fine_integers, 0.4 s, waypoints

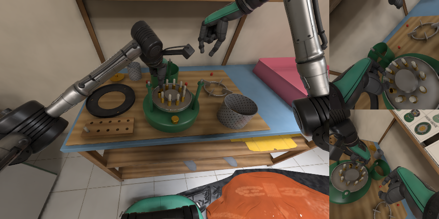R 559 -201 276, 0 0 -100, 77 64 0, 9, tips 15 30 124, 15 64 126, 7 44 74, -10 40 66, -22 39 59. L 554 -40 151, -1 -1 -100, -97 26 1, 10, tips 15 -29 124, 15 -65 126, 7 -44 69, -10 -40 64, -21 -40 58. Base. Head -6 40. Camera 149 -6 446, 65 -8 -75, -10 -100 2
55911,-20061,27636,-13358,-28379,-27,941,1485,2970,12416,1493,6447,12582,652,4375,7442,-984,4012,6611,-2161,3869,5949,55398,-3956,15057,19051,-24833,34,969,1480,-2950,12400,1493,-6484,12550,672,-4353,6917,-981,-4049,6360,-2128,-3960,5754,0,0,0,-995,6985

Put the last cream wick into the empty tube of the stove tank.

55901,-20061,27641,-13359,-28380,-26,919,1478,2949,12418,1478,6384,12574,641,4341,7420,-989,4010,6584,-2140,3864,5953,54645,-2186,19840,17984,-25553,-24,982,1477,-2935,12476,1490,-6440,12475,623,-4314,7189,-986,-4001,6602,-2128,-3960,5954,4,-4,-2,-1007,6968
